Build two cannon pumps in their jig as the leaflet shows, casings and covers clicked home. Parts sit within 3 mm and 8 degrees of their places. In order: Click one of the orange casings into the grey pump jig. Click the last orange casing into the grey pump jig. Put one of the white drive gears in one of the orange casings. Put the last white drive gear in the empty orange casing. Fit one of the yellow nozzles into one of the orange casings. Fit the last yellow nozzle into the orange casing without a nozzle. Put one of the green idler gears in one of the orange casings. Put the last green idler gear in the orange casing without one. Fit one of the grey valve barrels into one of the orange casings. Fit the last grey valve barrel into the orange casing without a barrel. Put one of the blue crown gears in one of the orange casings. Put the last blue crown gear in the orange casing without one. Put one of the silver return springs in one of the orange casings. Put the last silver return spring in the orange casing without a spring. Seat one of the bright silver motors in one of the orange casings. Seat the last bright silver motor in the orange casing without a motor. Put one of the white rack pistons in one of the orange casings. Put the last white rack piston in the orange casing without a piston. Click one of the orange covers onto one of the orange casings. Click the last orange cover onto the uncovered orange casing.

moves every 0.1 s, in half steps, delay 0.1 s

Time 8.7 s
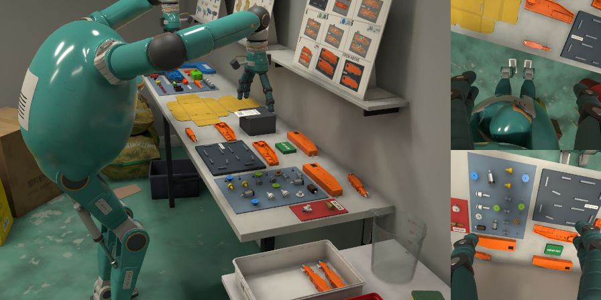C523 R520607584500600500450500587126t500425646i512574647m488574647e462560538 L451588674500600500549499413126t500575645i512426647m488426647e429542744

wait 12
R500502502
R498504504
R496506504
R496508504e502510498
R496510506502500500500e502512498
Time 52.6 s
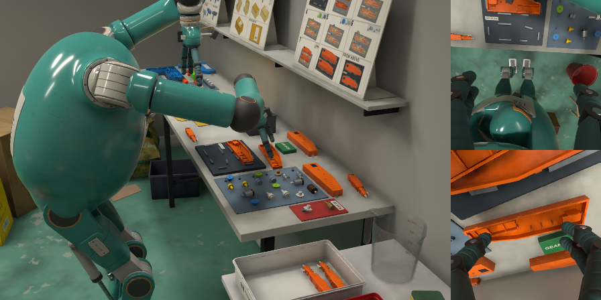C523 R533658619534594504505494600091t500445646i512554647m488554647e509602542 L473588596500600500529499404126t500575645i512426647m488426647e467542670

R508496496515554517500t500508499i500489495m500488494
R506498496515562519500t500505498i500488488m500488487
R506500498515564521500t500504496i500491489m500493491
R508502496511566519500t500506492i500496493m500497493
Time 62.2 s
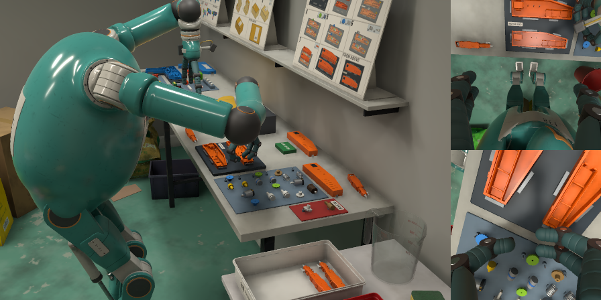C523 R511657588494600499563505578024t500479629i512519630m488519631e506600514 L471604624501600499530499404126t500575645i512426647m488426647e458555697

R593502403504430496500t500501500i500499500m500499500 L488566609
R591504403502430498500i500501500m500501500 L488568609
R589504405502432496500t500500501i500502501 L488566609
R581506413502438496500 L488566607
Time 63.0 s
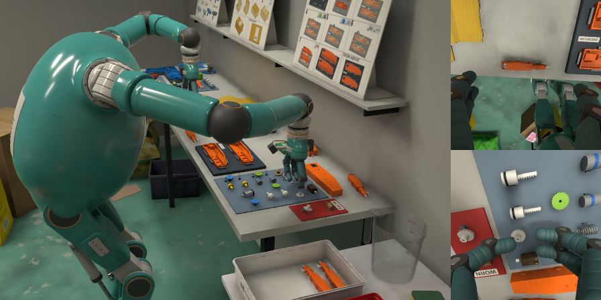C523 R547660551499600500478500597022t500480630i512519630m488519630e499591494 L467633670500600500530500404126t500575645i512426647m488426647e418569727

L495528544
L497514522
L500504508
hold
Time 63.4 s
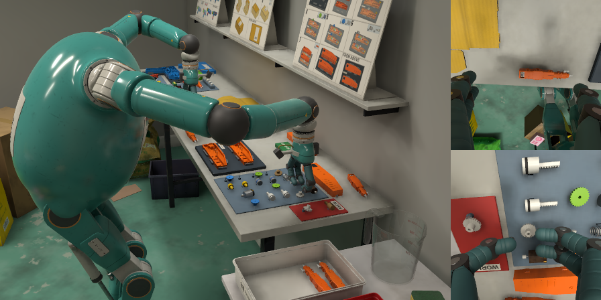C523 R549661548500600500471500596022t500480630i512519630m488519630e499591493 L466639681500600500530500404126t500575645i512426647m488426647e410568729

hold
hold
hold
R500516504
R500530506
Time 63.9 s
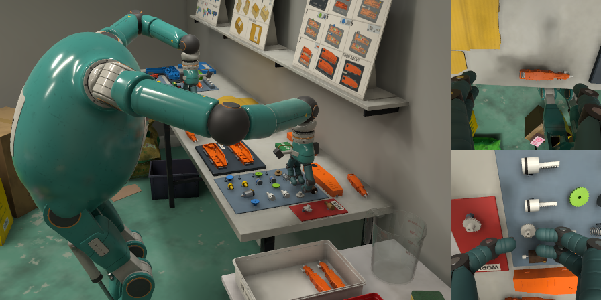C523 R549661548500600500471500596022t500480630i512519630m488519630e499591493 L466639681500600500530500405126t500575645i512426647m488426647e410568729

R498532504
R500524500
R500516500
hold
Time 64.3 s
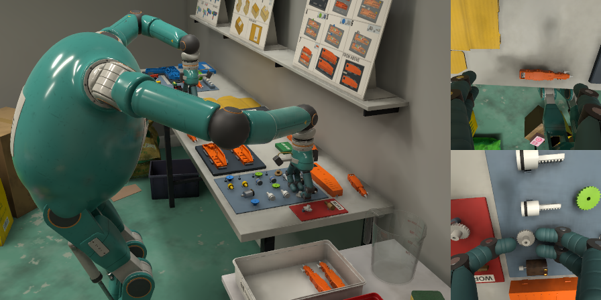C523 R549667549500600500471500596022t500480630i512519630m488519630e499594495 L466639681500600500530500404126t500575645i512426647m488426647e410568729

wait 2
Rt500506500i500495500m500495500
hold
Ri500495500m500495500
Rt500498500i500499500m500498500
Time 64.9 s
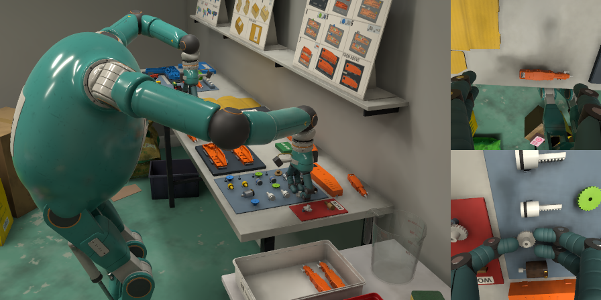C523 R549668549500600500471500596015t500484630i512516631m488516630e499594495 L466639681500600500530500405126t500575645i512426647m488426647e410568729

Rt500500498i500499499m500499499
Rt500502497i500498498m500498498
Rt500504499i500497499m500498499
Rt500503499
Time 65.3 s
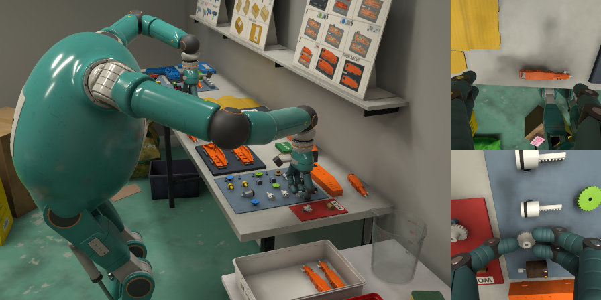C523 R549668549500600500471500596015t500483629i512515630m488515630e499594495 L466639681500600500530500405126t500575645i512426647m488426647e410568729

R500496500
R500492500m500497499
R498480502502498500500
R498468504
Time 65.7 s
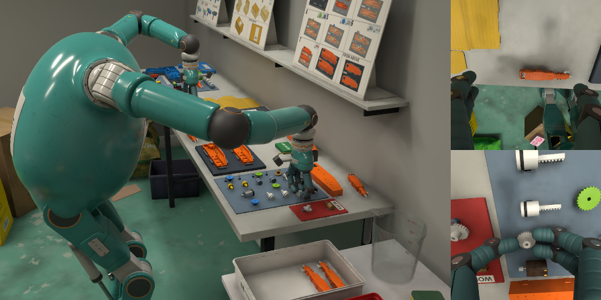C523 R549667549500600500471500596015t500483630i512515631m488515631e499594495 L466639681500600500530500405126t500575645i512426647m488426647e410568729

R489466521500488500500e506480504
R475474546500470500500e511486515
R464482570500456502500e516498527
R457486585498450502500e520504541
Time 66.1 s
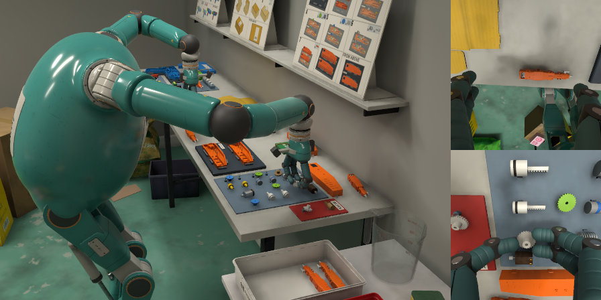C523 R546660554500600501460499592015t500483630i512515631m488515631e500591495 L466639681500600500530500405126t500575645i512426647m488426647e410568729

R453490593498446500500
R453488595500444500500 L500500500
R451496595500444500500
R453494595500444500500
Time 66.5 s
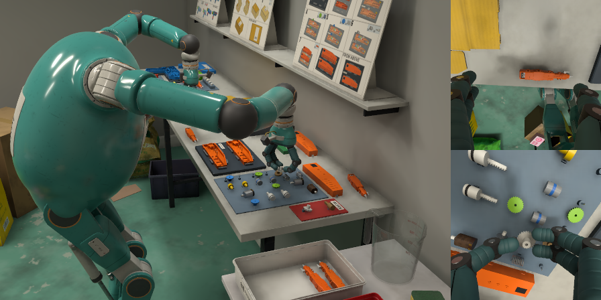C523 R536658573500600500427499569015t500483630i512515631m488515631e505592506 L466639681500600500530500405126t500575645i512426647m488426647e410568729

R453496595500444500500
R453498595500444500500
R453498595500444502500
R453500593500446502500e511500582
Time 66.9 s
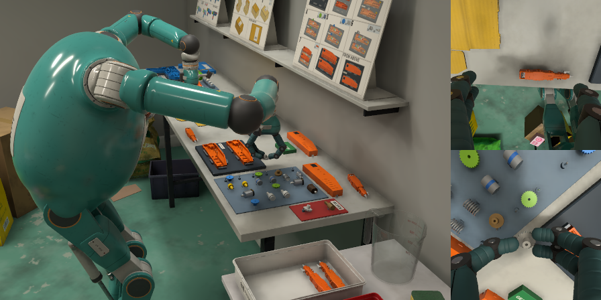C523 R526657594500600500405500532015t500483630i512515631m488515631e509595521 L466639681500600500530500405126t500575645i512426647m488426647e410568729

R453502593500446500500
R453502591502446500500
R459504581502452500500
R466506566500460500500
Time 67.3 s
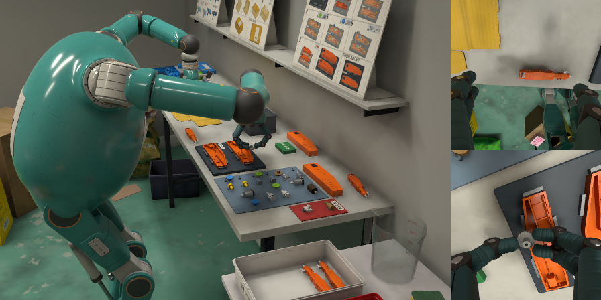C523 R516657615499600500400499491015t500483630i512515631m488515631e510595539 L466639681500600500530500405126t500575645i512426647m488426647e410568729

R477510547500472500500
R487518525500486500500
R495516510500494500500
R498508502
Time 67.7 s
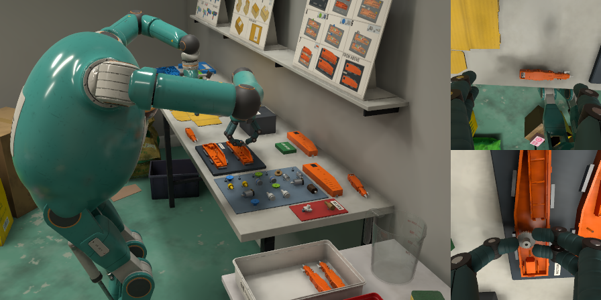C523 R510659625499600500405499469015t500483630i512515631m488515631e509597550 L466639681500600500530500405126t500575645i512426647m488426647e410568729

R500502500502500500500
hold
hold
R498500498498500500500
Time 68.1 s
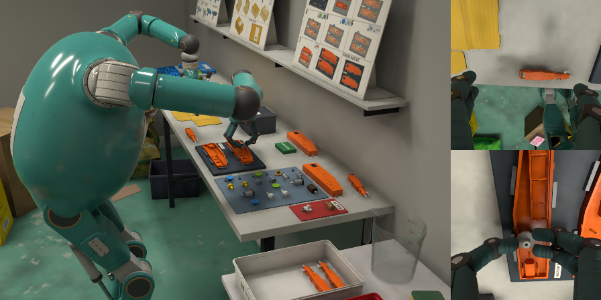C523 R510660625499600500405499469015t500483630i512515631m488515631e509597550 L466639681500600500530500405126t500575645i512426647m488426647e410568729

R496502496
hold
R500500498
hold
